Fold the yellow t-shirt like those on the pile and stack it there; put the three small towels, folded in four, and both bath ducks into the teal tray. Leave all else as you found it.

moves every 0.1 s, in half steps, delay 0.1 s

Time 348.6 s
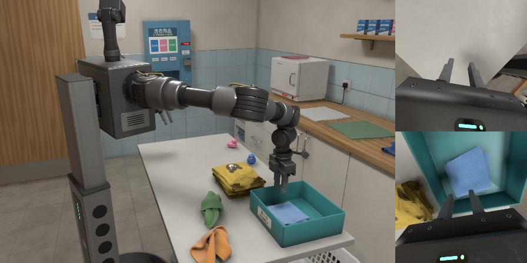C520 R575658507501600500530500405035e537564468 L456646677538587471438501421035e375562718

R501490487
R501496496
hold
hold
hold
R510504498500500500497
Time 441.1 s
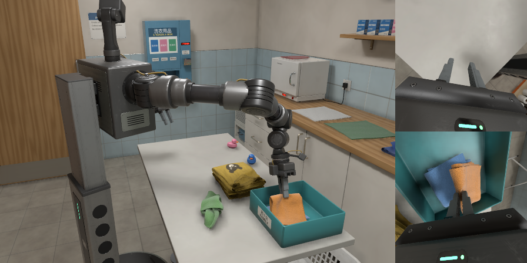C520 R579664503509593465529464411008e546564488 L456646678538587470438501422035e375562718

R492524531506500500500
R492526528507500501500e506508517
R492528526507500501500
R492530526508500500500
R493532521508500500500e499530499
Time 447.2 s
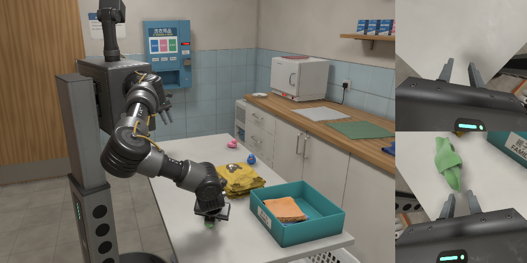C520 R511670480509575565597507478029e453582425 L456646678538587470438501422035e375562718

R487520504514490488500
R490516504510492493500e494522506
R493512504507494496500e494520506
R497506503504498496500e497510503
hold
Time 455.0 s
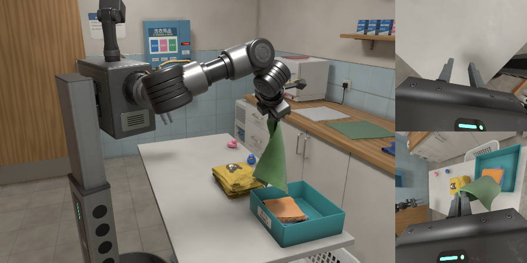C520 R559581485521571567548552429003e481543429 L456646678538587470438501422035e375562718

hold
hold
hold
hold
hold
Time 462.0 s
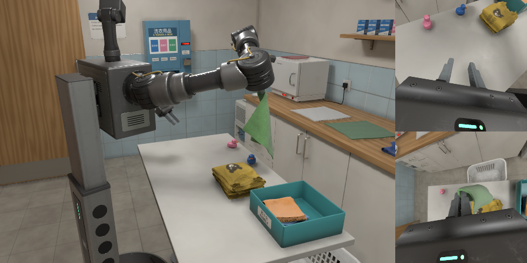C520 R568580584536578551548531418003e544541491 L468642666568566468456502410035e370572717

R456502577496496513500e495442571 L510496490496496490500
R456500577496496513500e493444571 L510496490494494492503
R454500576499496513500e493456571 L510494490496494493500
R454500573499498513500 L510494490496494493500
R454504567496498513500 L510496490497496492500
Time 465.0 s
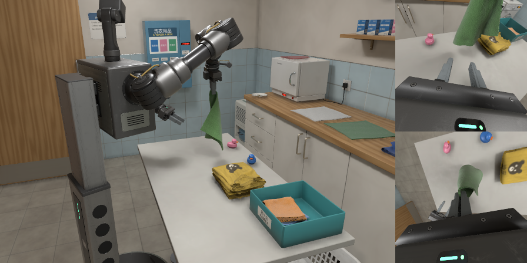C520 R518593636503598521539519410003e528519561 L477639659584547472469500405038e371584715

hold
hold
hold
hold
hold
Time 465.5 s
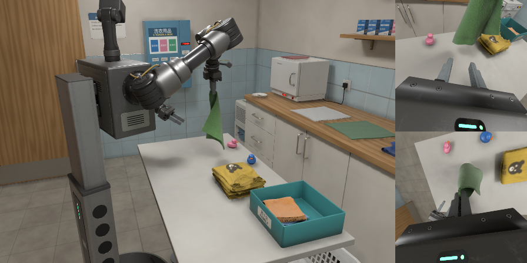C520 R518593636503598521539519410003e528519561 L477639659584547472469500405038e371584715

hold
hold
hold
hold
hold
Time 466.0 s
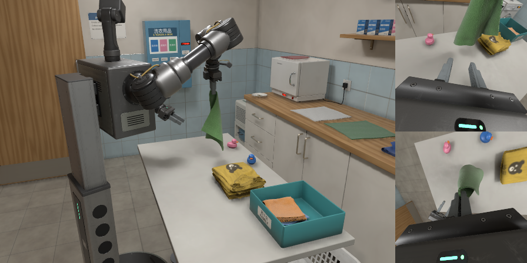C520 R518593636503598521539519410003e528519561 L477639659584547472468500405038e371584715

hold
hold
hold
hold
hold
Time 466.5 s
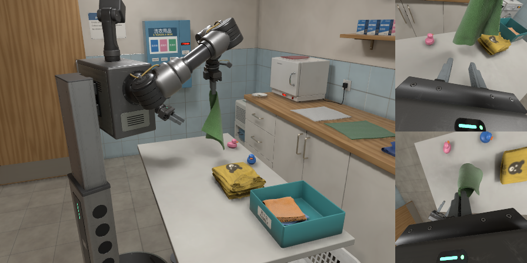C520 R518593636503598522539519410003e528519561 L477639659584547472468500405038e371584715

hold
hold
hold
hold
hold
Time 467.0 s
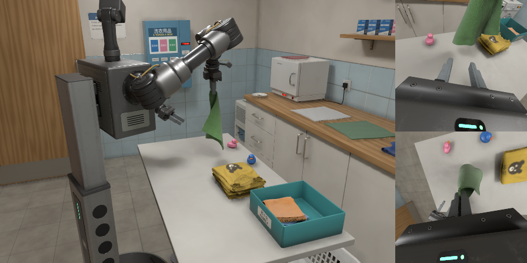C520 R518593636503598522539519410003e528519561 L477639659584547472468500405038e371584715

hold
hold
R500498500500504500500 L501498496
R500498500500506500500 L501496493
R499500499500510500500 L504494487
R499500499500514500500 L505492486501500501500
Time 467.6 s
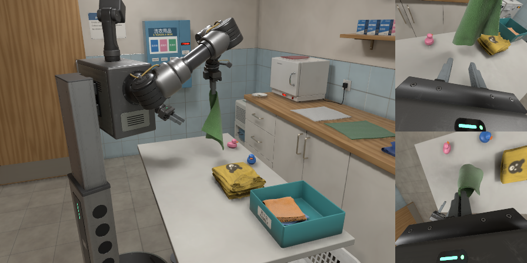C520 R518593636503598522536519409003e528519561 L477638658584547472468500405038e372584715

R499500499500518500500e493492504 L508490483
R500500500499518499500 L508488480501498504500
R500500500499518499500e487486504 L510488476
R500500500500520500500 L511486474501498504497
R500498500500520500500e490488502 L511488474501500504497e538488504
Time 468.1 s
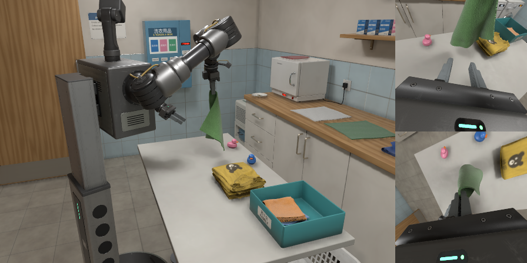C520 R518593636507598520523518404003e526517562 L479636653583549473469500405038e377583716

R501500499500520500500 L511486474501500504497e540484502
R500500497500518500500 L512486473
R499500499500518500500 L512486473500498503500
R500498500500518500500 L512486473501498504500
R500498500500520500500e489490506 L511486474501498504500
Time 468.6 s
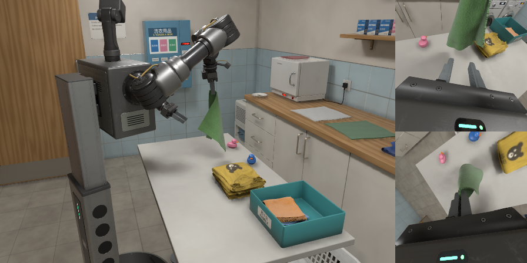C520 R518593636510598519508519402003e525516563 L481633647581552474470500405035e386581716

R500500500500520500500 L510486476501500504500
R499500499500520500500e485484504 L510488473501500504500
R499500499500518500500 L511486474501500504500
R501498499500518500500 L511488474501498504500
R500498500500518500500 L510488476
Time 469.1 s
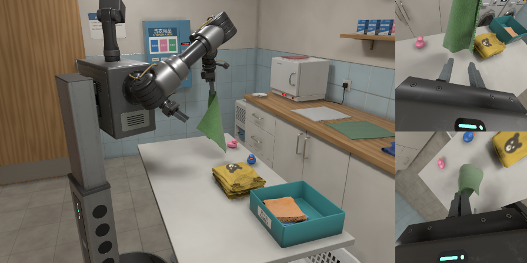C520 R518593636513598518493519402003e522513565 L484630641580555475470500404035e397577715

R500500500500520500500 L510488476500498503500
R500500500500518500500e490494507 L508490480
R500500500500516500500 L507490484501500501500
R500498500500514500500e486486503 L504494487503500503500
R499500499500510500500 L503494491
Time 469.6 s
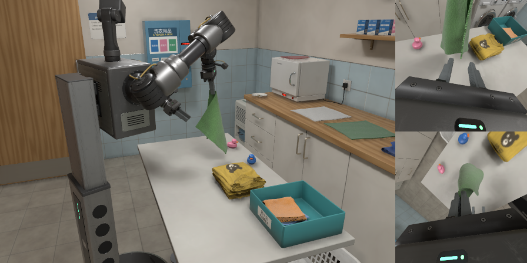C520 R518593636515598515478519404003e520513566 L486627636579557477472500404035e407572713

L503498494
R499500499500502500500 L501500499
R500500500
hold
hold
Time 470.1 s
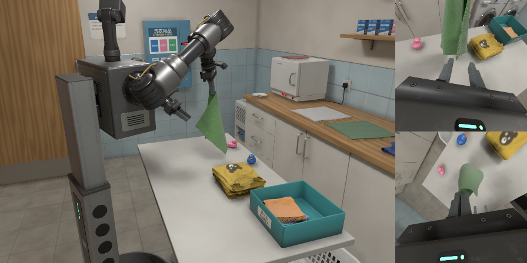C520 R518593636516598515475519405003e519512567 L486627635579557477472501404035e410569712

hold
hold
hold
hold
hold
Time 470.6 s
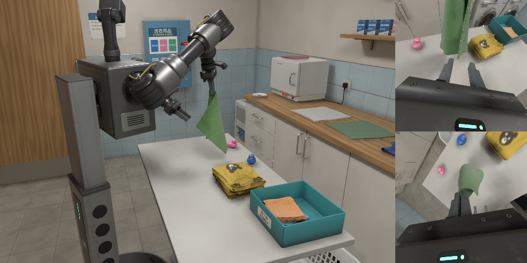C520 R518593636516598515475519405003e519512567 L486627635579557477472501404035e410569712

hold
hold
hold
hold
hold
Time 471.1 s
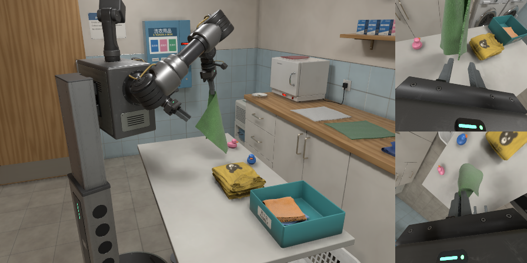C520 R518593636516598515475519405003e519512567 L486627635579557477472501404035e410569712

L504502499
L508506497
L514510497
L518514495
L523516494
L525518494
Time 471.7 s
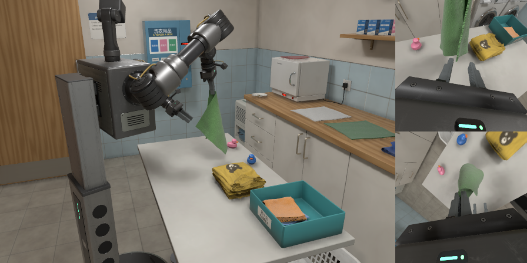C520 R518593636516598515475519405003e519512567 L489629634579557477472501404035e412571712

L527520495
L527520495
L527520495e520512491
L528520494
L525520494
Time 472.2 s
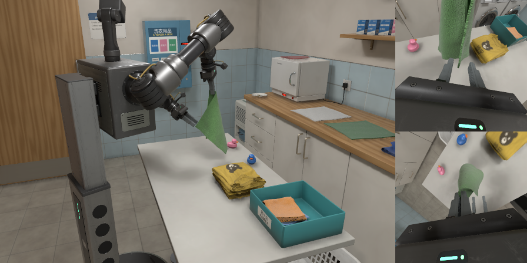C520 R518593636516598515475519405003e519512567 L496634633579557477472501404035e416576709

L521516495
L515510496
L511508497
hold
hold
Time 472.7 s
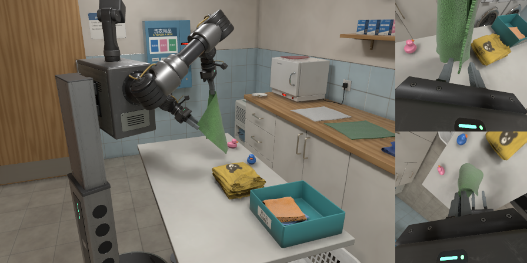C520 R518593636516598515475519405003e519512567 L500637632579557477472501404035e420579707

hold
L500500500499500501465
hold
hold
hold
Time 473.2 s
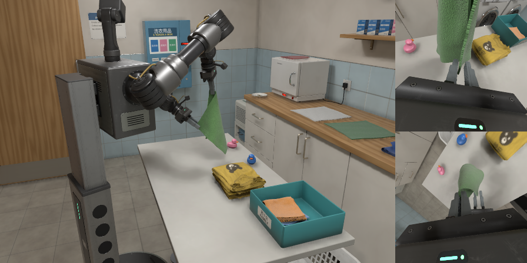C520 R518593636516598515475519405003e519512567 L500637632578558477472500404008e420579707

hold
hold
hold
hold
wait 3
R500500497500504500500 L497498500
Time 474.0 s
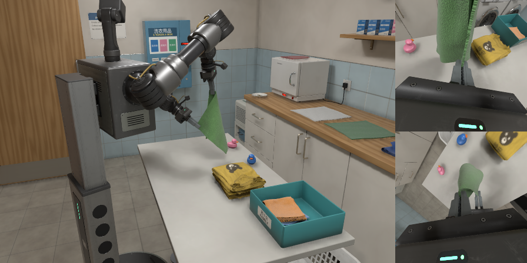C520 R518593636516598515475519405003e519512567 L500637632578558477472500404003e420578707

R500500497500506500500 L493498499501500501500
R500500494499510501500 L489496497501500504500
R498500493499514501500 L486496497502500507500
R498500490499518501500 L482494496502502510500
R497502489499520501500 L479494496503502511500
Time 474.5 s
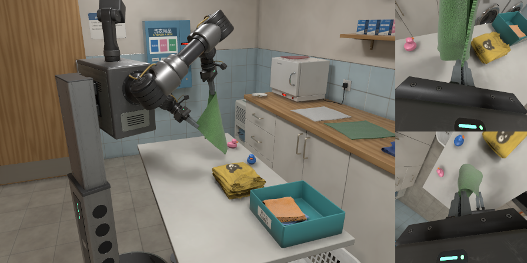C520 R518593635516598513468518407003e519512567 L498636632577560477472500404003e421576707

R496502487499522501500e496496501 L476492496504502513500
R497502486497524503500e489488500 L475492498504500513500
R497502486497524503500e484482499 L473492496504500513500
R498502487497526503500e490488499 L473492496504500513500
R497504486499526501500e497496500 L474492495504502513500
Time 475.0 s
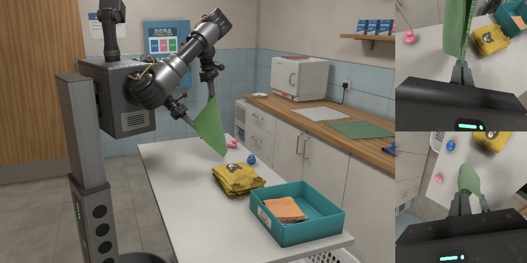C520 R517594632516598509451516414003e517510567 L492635631570568479471500404003e425565705

R498504487500526503500 L476490496503502514500
R497506486500524503500 L476492496504502515500
R497506486499524504500 L475492498506500514500
R496506485497524503500e497496500 L473492496504502513500
R497506486497524503500e490488499 L475490498504502513500
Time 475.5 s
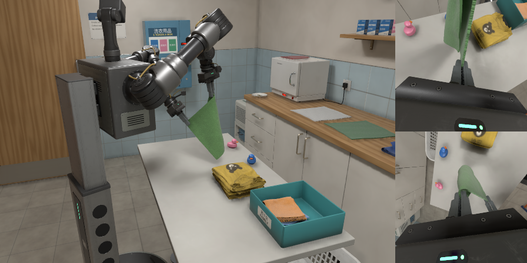C520 R516596629515599505434514427003e518510567 L486633630562576481470500405003e431552701

R496506487500524503500e491490497 L475492498503502514500
R496508487500526503500 L475492498504500513500
R497508486500526503500 L476492496504500513500
R497508486500524503500 L479490496504500513500
R497510486500524503500 L477492495503502514500
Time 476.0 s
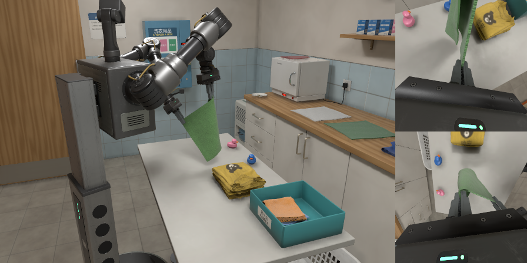C520 R516597626514599501420512442003e517510567 L480630630554583483469500405003e434541696

R494510486500524503500 L476492496504502513500
R493512487499526504500 L475492498504502513500
R493512487500526503500 L476492496504502513500
R496512487500524503500 L477492498503502514500
R497512486500524503500e506500494 L477492495503500514500
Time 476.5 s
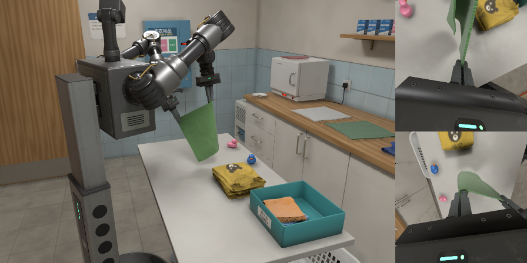C520 R514600623511599499409510460003e520512566 L475628629544588485468500405003e436532691

R496514485500524503500e500492494 L476492496504500513500
R494514486500524503500e501494493 L476492496504502513500
R491514486500524503500e508504494 L477494498506502514500
R493516487501526504500e513512493 L477494498506502514500
R494518486500526503500e515514493 L480494497504500513500
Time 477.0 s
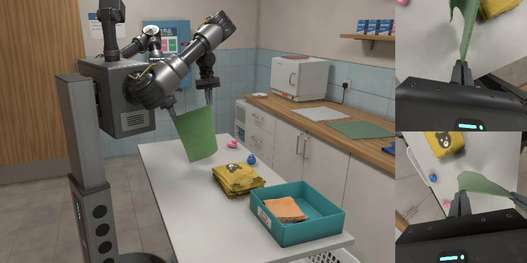C520 R513604619508600497403507479003e521512565 L469627628534593488468500405003e438525686

R496518485500524503500 L479492496504500513500
R494516486501524501500 L479492496504502513500
R493516487503524503500 L477492498504502513500
R491518486503524503500 L477494498504502513500
R493520487500524503500 L479494496504502513500
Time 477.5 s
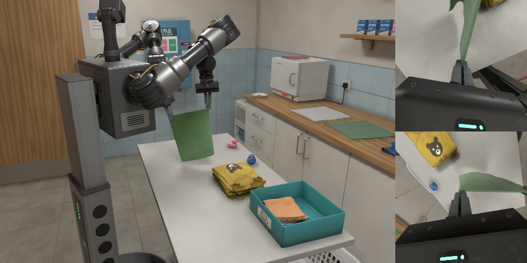C520 R511608616505600497400505497003e525516563 L464625628525596491467500406002e439520682

R493520487500526503500 L479494496504502513500
R493522487501526501500 L480494497503500514500
R491520486503524503500 L480494497503500514500
R491520486501524501500 L479492496504502513500
R491520486501524501500 L479492496504502513500
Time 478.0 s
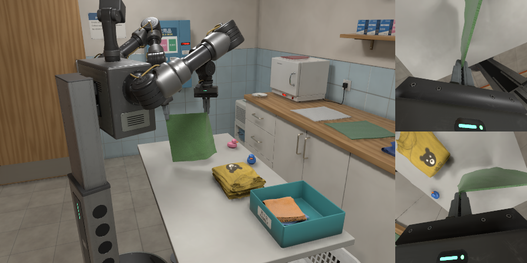C520 R509613613502600498402502520003e529521561 L459623627514599494466499406002e439516678

R491522486501524501500 L479494496504502513500e504480476
R493522487501524501500 L482494496504500513500e504482479
R493522487501522501500 L483494497504502513500
R494518489503518500500 L484494499503502511500
R496514490503516500500e506506494 L486496500503502508500
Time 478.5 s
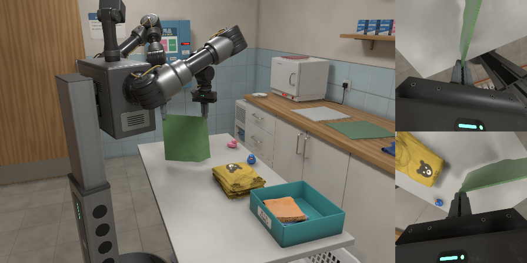C520 R506619610500600499408500539003e532525560 L455622626504600498465500406002e440512673

R497510492500512500500 L489496500504500507500
R500508494500508500500 L490498499503500506500
hold
hold
hold
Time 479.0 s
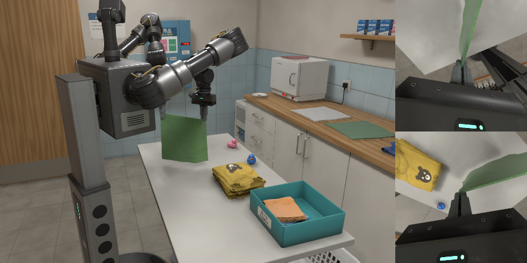C520 R505621609499600500411499546003e533527559 L454621626500600500465500406002e441511671

R503500497
R503500497
hold
hold
hold
